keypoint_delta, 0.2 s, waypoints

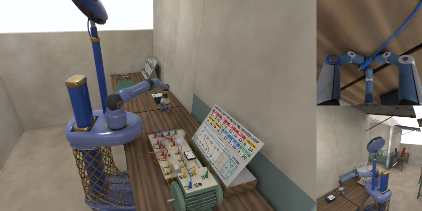R 72 910 1558, 0 100 0, -62 0 78, 27, tips 0 -22 132, 19 11 132, -19 11 132. Base. Camera 909, 0 48 88, 100 -1 0

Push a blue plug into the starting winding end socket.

R500502500496501502502501495t500502501i498499501m502499501 B500500500
